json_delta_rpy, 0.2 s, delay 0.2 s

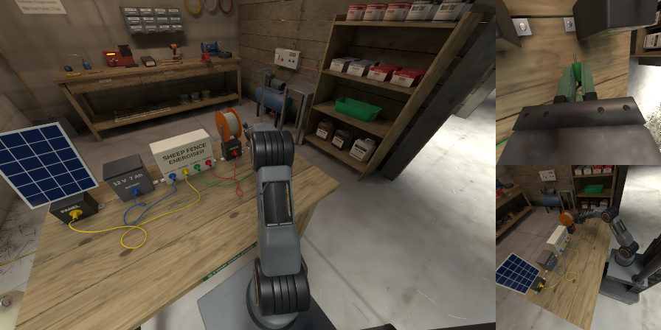R 604 -329 77, 43 -45 -79, 1 -87 50, 13. Base. Camera 10 121 601, 63 -41 -66, -55 -84 0

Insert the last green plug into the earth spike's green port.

{"arm": {"position": {"x": 2.1, "y": -29.5, "z": -6.4}, "grip": 0.00}}
